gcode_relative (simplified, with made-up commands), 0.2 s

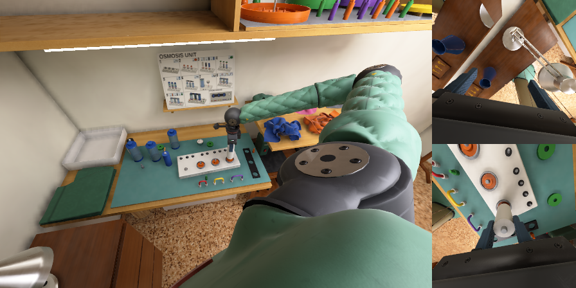R 513 -539 161, -1 0 -100, 71 -70 0, 39. L 470 494 514, 0 0 -100, 0 -100 0, 110. Base. Head -43 46. Camera 116 -55 836, 50 -47 -73, -68 -73 0

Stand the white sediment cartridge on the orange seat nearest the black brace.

T1 G91 G1 X0.3 Y0.5 Z-9.5 A0.0 B0.1 C-4.0 S28.7
